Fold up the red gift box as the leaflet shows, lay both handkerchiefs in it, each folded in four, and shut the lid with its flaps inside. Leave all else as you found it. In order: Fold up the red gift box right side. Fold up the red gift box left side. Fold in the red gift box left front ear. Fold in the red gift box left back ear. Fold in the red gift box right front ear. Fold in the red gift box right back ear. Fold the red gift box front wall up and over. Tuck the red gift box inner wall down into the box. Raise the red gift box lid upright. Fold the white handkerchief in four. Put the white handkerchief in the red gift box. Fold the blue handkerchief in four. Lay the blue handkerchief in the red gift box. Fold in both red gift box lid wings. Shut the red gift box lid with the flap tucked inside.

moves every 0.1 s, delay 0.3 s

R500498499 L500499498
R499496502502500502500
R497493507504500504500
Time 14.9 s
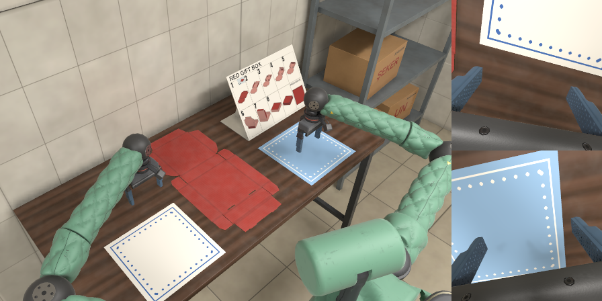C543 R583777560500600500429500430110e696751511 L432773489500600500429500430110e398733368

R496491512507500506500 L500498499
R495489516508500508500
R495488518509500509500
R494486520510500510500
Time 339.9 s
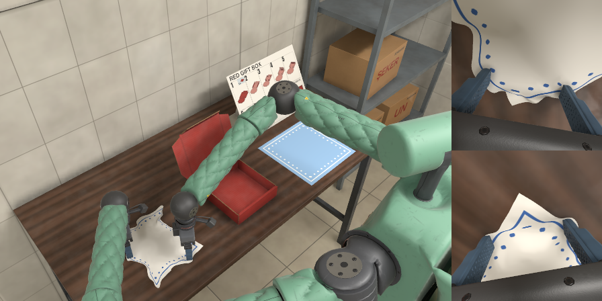C543 R469805457500600500515500401091e554706540 L415805458500600500537500407089e443734336

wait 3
L500503498
R504504501 L499503498
hold
R504504501 L499503498
R504504501500499500500
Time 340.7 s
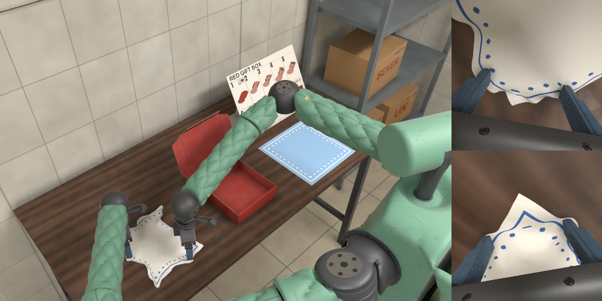C543 R469805457500600500515500401091e554706540 L415805458500600500537500407089e443733336

L499503498
R504504502 L499503498
hold
R504504502 L499503498
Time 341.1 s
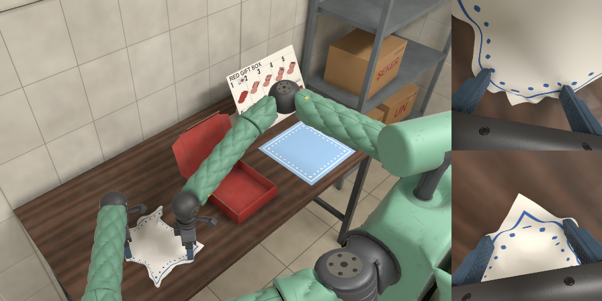C543 R470805457499600500516500401091e554706541 L414805458500600500537500407089e443733336

L499503498
R504504501 L499503498
R504504501 L499503498
hold
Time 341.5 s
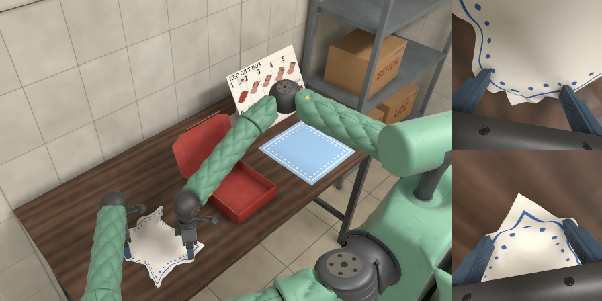C543 R470805458499600500517500401091e555706541 L414805458500600500537500407089e443733336

R504504501500499499500 L499503498
L499503498
R504504502 L499503498
L499503498
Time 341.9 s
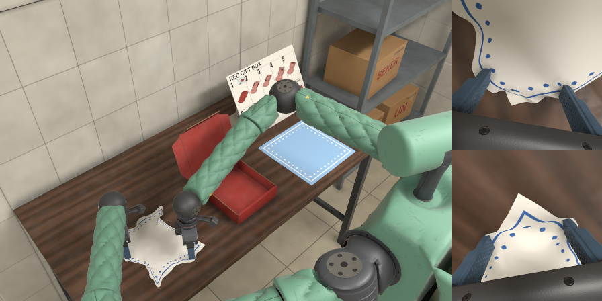C543 R470805458499600500517500401091e555706542 L414805458500600500537500407089e443733335

L499503498499499501503
R504504501 L499503498499499501503
L499503498500500500503
R504504501
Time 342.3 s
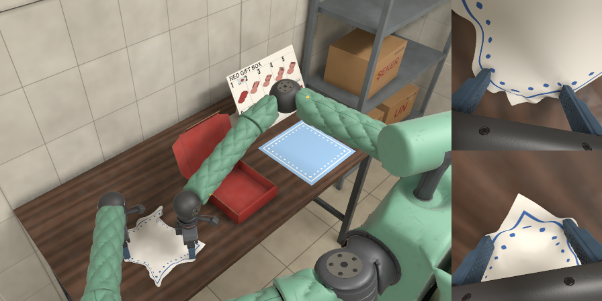C543 R471805458500600500518500402091e555706542 L413805457500600500537500407089e443733335

R504504501500499500500 L499503498
hold
R504504501 L499503498
R504504501 L499503498499500501497
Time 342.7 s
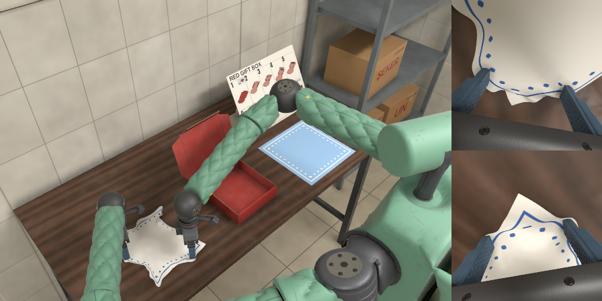C543 R471805458500600500518500402091e555706542 L413805457501600500538500407092e443733335

R504504502
L500503498
R504504501 L499503498
R504504501
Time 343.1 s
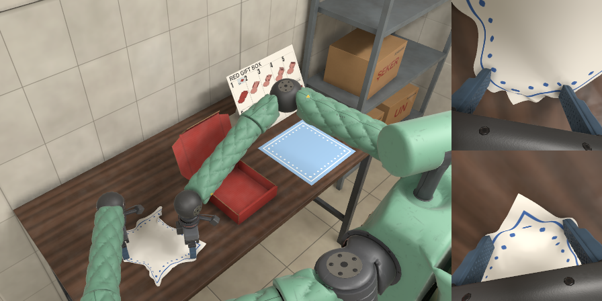C543 R471805459499600500518500402091e556706543 L412805457500600500538500407089e443733335

R504504501500499499500 L499503497
R504504501 L499503497500499500503
R504504501
L499503498
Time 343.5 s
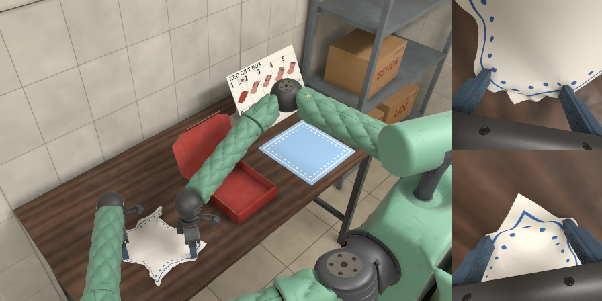C543 R472805459499600500518500402091e556706543 L412805457500600500538500407089e443733335

R504504502 L499503498
hold
R504504502500500500500 L499503498
L499503498
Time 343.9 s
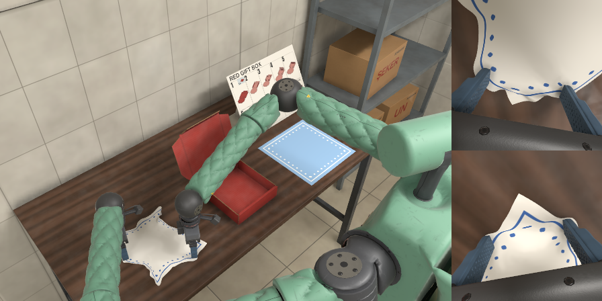C543 R472805459500600500519500402091e556705543 L412805457500600500539500408091e443733335

L498503498
R504504502
R504504502500499499500 L499503498
L499503497
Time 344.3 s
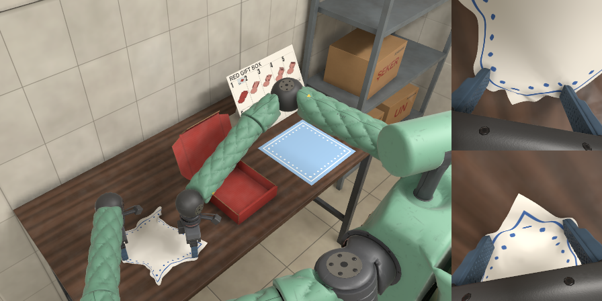C543 R473805459499600500520500402091e557705544 L412805456500600500539500408091e443733335

L498503497
R504504502
hold
R504504502 L499503498
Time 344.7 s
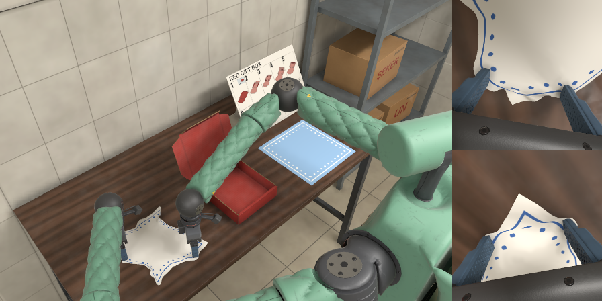C543 R473805460500600500521500402091e557705544 L411805456500600500539500408091e443733335

L498503498
R504504502500500500500
L498503497
R504504502 L498503497499499501500
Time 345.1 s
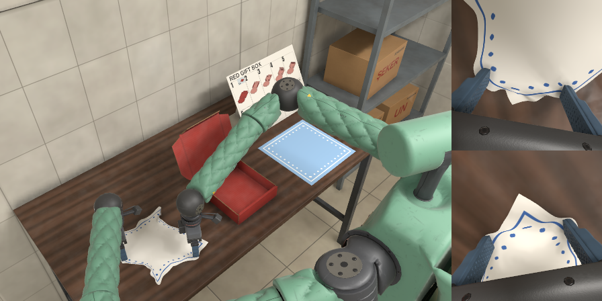C543 R473805460500600500521500402091e557705544 L411805456500600500539500408091e443733335

R504504502500499499500
hold
R504504501 L499503498
R504504501 L498503498
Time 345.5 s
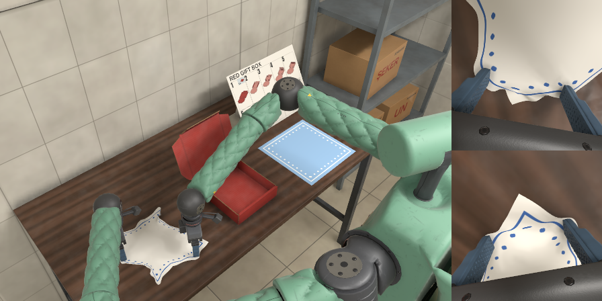C543 R474805460499600500521500402091e558705544 L410805456500600500539500408091e443733334

hold
R504504502
L499503497
hold
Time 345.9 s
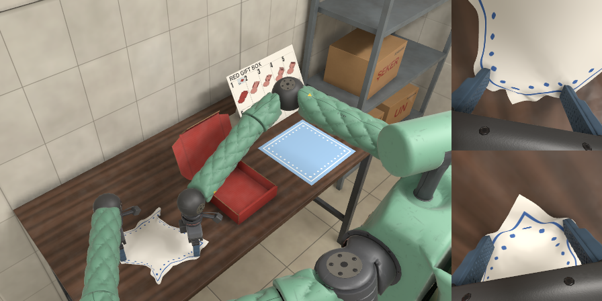C543 R474805461499600500522500402091e558705545 L410805456500600500539500408091e443733334

L499503498
hold
hold
L500502499
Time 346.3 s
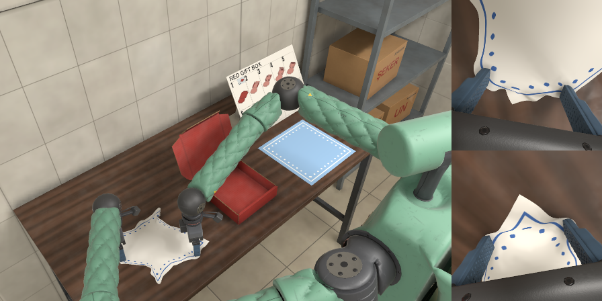C543 R474805461499600500522500402091e558705545 L410805455500600500539500408091e443733334

R502503500 L501502499
R501503500 L501501499
R500502500 L502501500
R500502499 L503501500
R500501499500500500497 L503500500500500500497
R500501499 L503500500
R499500499500501500500 L503499501
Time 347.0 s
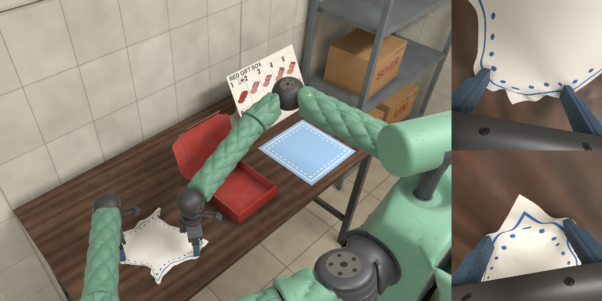C543 R474805461500600500522500402091e558705545 L410805455500600500540500408091e443733334

R500499499 L503498501
R501497500 L502497500
R502495500 L502494499
R502491500500500501503 L502490500500500500503
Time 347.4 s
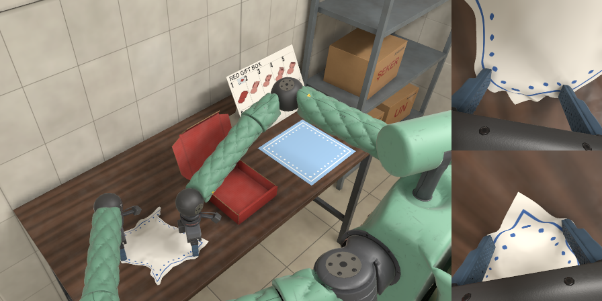C543 R473805460500600500521500402088e557705544 L410805456500600500540500408088e443733334

R502483500 L502482500
R501475500500500500500e500489498 L501475500
R501470500 L501470500e498493504
R501471499 L501471500e497491507
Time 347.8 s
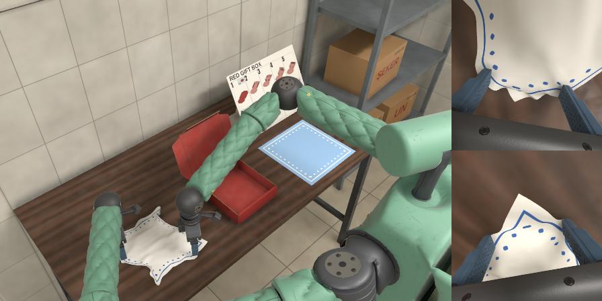C543 R473803460500600500521500402088e557704544 L411803456500600500540500408088e443733334

R502481500 L501480500
hold
hold
R500499500
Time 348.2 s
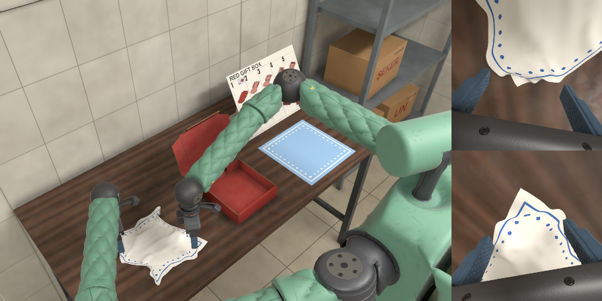C543 R473792460500600500521500402091e559697545 L411792456500600500540500408091e443729333

hold
L502498500
R501498501500503500500 L503497499500504500500
R497497504500508500500 L505496496500509500500
